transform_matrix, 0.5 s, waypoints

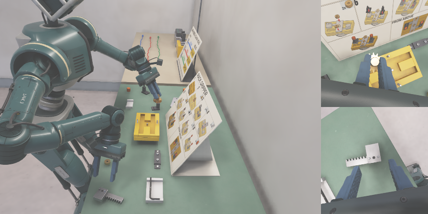R 275 -399 79, -13 -38 -91, -95 30 1, 52. L 450 -7 180, 47 -28 -84, -52 -85 -1, 15. Base. Camera 435 -957 705, 3 85 -53, 100 -1 5
right matrix: -0.275 -0.953 -0.130 0.275 -0.872 0.304 -0.384 -0.399 0.405 0.008 -0.914 0.079; gripper: 0.052
left matrix: 0.711 -0.521 0.472 0.450 -0.442 -0.854 -0.275 -0.007 0.547 -0.013 -0.837 0.180; gripper: 0.015
base: 0.000 0.000 0.000

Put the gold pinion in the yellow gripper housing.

right matrix: -0.275 -0.953 -0.130 0.275 -0.872 0.304 -0.383 -0.399 0.405 0.008 -0.914 0.079
left matrix: 0.629 -0.636 0.447 0.400 -0.530 -0.772 -0.351 -0.066 0.568 -0.016 -0.823 0.117; gripper: 0.000
